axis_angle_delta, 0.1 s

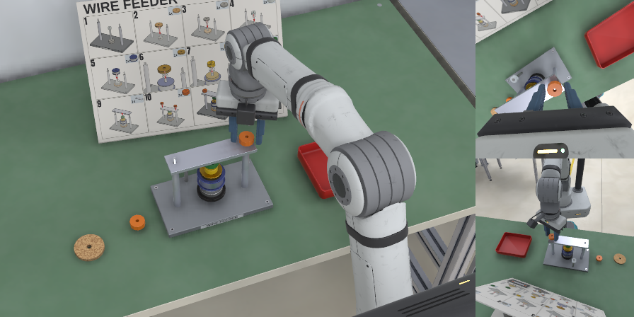R 579 -99 1013, 0 0 -100, -67 -74 0, 37. Camera -191 506 2099, 52 -39 -76, -59 -81 2

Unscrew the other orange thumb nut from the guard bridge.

position: 0.0 0.0 0.0; rotation: 0.00 0.00 -1.00 31.0
